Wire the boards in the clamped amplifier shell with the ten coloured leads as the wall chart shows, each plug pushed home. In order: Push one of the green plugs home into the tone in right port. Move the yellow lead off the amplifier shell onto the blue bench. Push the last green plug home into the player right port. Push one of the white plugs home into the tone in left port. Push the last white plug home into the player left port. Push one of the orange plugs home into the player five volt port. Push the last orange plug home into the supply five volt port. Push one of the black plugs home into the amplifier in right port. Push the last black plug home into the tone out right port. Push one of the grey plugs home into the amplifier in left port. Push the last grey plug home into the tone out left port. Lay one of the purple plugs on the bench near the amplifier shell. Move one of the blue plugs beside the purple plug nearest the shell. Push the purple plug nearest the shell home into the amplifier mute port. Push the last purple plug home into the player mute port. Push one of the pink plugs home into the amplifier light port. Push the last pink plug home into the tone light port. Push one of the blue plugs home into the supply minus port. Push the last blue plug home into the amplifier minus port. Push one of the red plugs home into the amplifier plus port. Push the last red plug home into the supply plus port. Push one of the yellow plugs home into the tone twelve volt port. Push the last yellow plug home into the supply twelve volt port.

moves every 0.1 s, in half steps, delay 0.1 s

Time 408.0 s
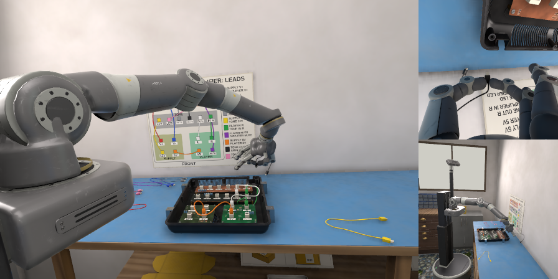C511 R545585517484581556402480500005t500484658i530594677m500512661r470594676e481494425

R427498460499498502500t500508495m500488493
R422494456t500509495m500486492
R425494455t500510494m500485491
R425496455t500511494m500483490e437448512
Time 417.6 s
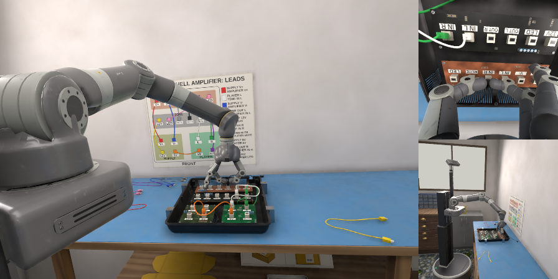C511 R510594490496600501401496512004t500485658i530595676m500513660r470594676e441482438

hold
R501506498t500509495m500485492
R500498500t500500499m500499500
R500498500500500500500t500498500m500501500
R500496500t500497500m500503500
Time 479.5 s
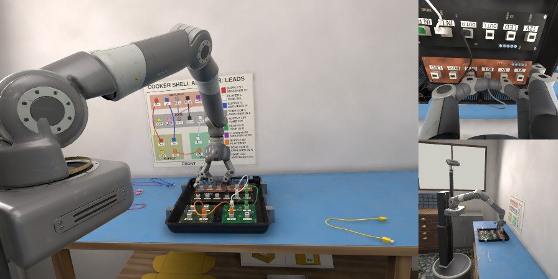C511 R500593493496600501401496513000t500489657i530598676m500507660r470600674e487466414

Rt500492500i500521485m500510500r500519487
R501496498i500513490m500511501r500514489
R501492498t500485501i500507494m500517501r500505495
R499484497t500489501i500505496m500512500
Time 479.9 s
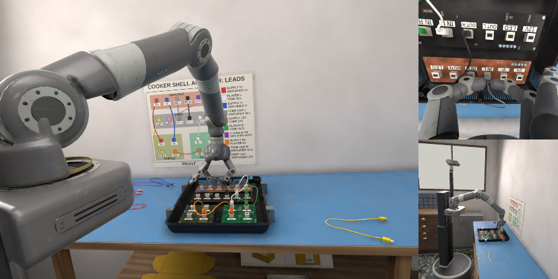C511 R500593492496600501401496513010t500482657i530618663m500516660r470618663e487465414

R498472493501500498500i500505496m500507500r500505496
R500456489500502494500t500497500i500505496
R500440489498504489500i500504496
R498434493496512486500r500505496
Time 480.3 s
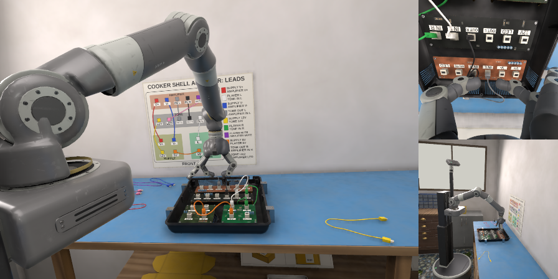C511 R500585491500600501401500514029t500473658i530623659m500525660r470621660e486459411

R499438497496524486500i500503497
R504446501496536488500i500503497
R507456509496546492500
R512468515498556499500
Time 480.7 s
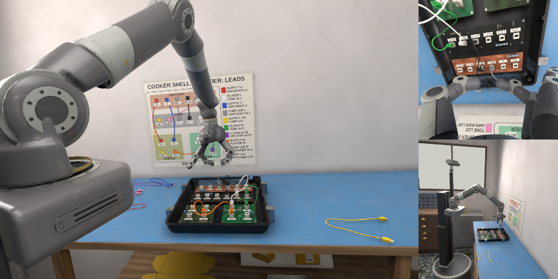C511 R500572490509600498407509535029t500473658i530621660m500525660r470624657e478449411

R514478515501562503500
R516486516502562505500i500503497
R517492519502564505500
R518498521502564505500
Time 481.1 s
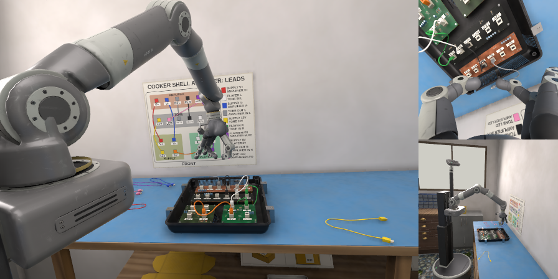C511 R504567494505600495433507574029t500473658i530620661m500525660r470625657e475450414

R518502521505562504500i500503497
R521504520505562504500
R520506522505564504500i500503497
R522506522507564505500i500507494
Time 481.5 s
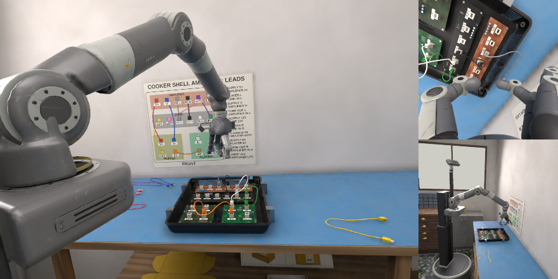C511 R508567499500600497477503597029t500473658i530618663m500525660r470625657e475456417

R520506522507562505500e514522503
R520504522507562505500
R520506522509564505500i500503497
R520506522509564505500
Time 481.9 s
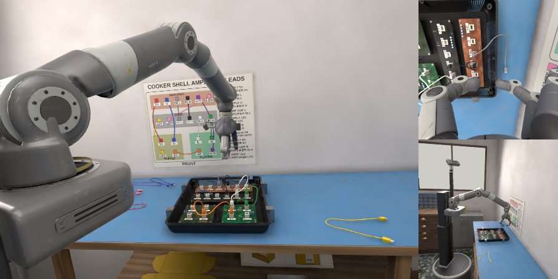C511 R511569503496600502521499598029t500473658i530624658m500525660r470625657e477462419

R518506521509562503500
R518506521511562504500
R518506521512564502500
R518506521512564502500
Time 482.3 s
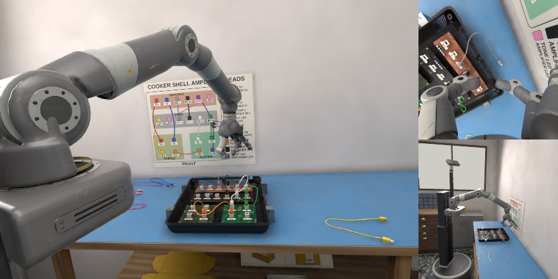C511 R516570509496599512570494571029t500473658i530624657m500525660r470625657e478464420

R516504520513562500500
R518506521513562498500
R518510521513560498500
R514520520511554498500
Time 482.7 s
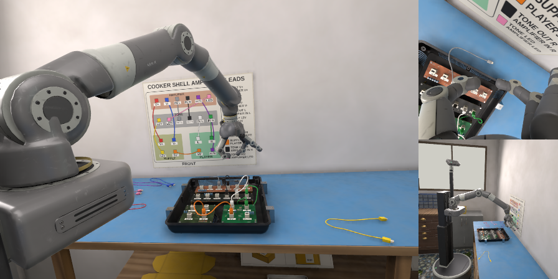C511 R520571514503598520593490535029t500473658i530625657m500525660r470625657e475463421

R512532515508544496500
R509546512506532496500
R507560511505520498500
R504566506503508497500
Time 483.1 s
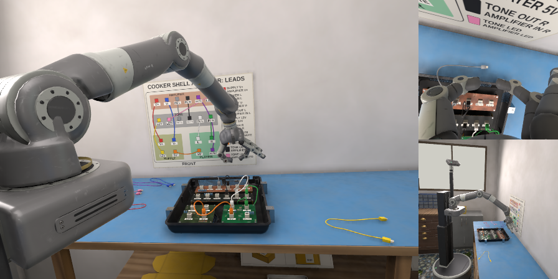C511 R523578517512597523599488500029t500473658i530625657m500525660r470625657e471467425

R503564503501502498500
R501552503
R500538500
R500522500
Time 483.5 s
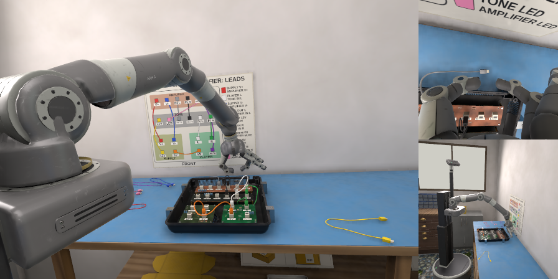C511 R524593519514596523599487496029t500473658i530625657m500525660r470625657e472477428

R500512500
hold
hold
hold
R498508499502496501500
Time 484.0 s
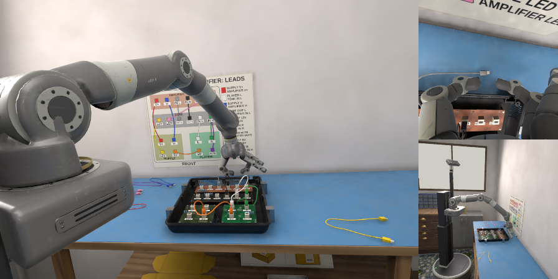C511 R524595519514596524599487496029t500473658i530625657m500525660r470625657e472479428

R499516502503492499500
R501524504503490499500
R498528506502490501500
R498530506502494501500
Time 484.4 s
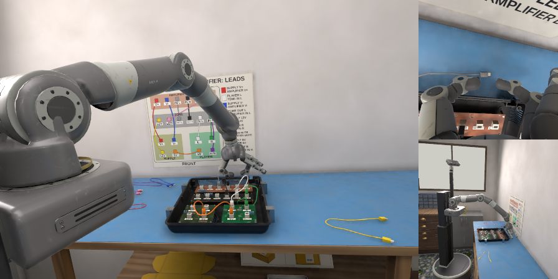C511 R524598519513596526599486501029t500473658i530625657m500525660r470625657e473481428

R499524508502496501500
R498520506
R501516504
R499512502
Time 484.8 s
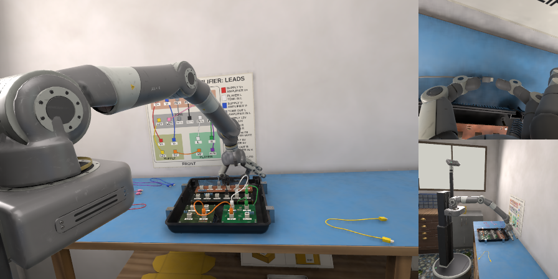C511 R523604521511596527599487505029t500473658i530625657m500525660r470625657e474487428

R499506502
hold
hold
Rt500503501m500496500
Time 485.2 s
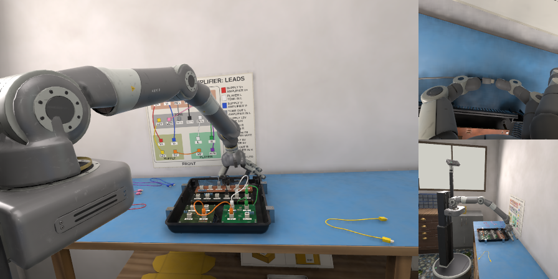C511 R523605521511596527599487505028t500473657i530625657m500525660r470625657e475488429

Rt500504501m500495500
Rm500495500
Rt500503501m500495500
Rt500503501m500500499
